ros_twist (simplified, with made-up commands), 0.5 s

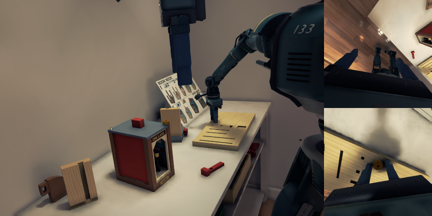R 174 -718 42, 1 0 -100, 15 -99 0, 39. L 403 205 470, 0 0 -100, 0 -100 0, 110. Base. Camera 437 653 540, 1 -96 -28, -99 2 -11

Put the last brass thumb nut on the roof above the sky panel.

right_twist: {linear: {x: 0.001, y: 0.000, z: 0.000}, angular: {x: 0.00, y: 0.02, z: 0.00}}
right_gripper: {position: 0.000}
left_twist: {linear: {x: 0.000, y: 0.000, z: 0.000}, angular: {x: 0.00, y: 0.00, z: 0.00}}
left_gripper: {position: 0.110}
cmd_vel: {linear: {x: 0.000, y: 0.000}, angular: {z: 0.000}}
